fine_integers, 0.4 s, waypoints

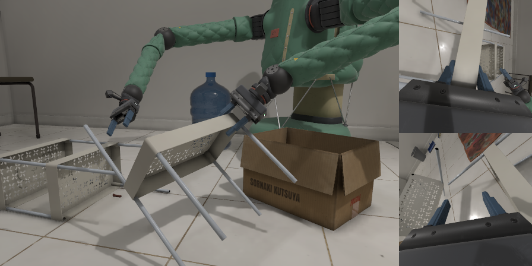R 966 27 280, 49 70 -52, 53 -71 -46, 76. L 744 390 321, 73 -26 -63, 29 -72 63, 46. Camera 1219 1094 461, -48 -86 -19, -87 49 -1
96627,2681,28002,-22282,-4454,-9211,7580,74439,39039,32139,23350,7415,9309,4557

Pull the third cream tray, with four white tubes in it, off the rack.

95492,9609,29454,-20684,-1912,-7915,7580,73216,43938,33259,20775,6488,8690,3592
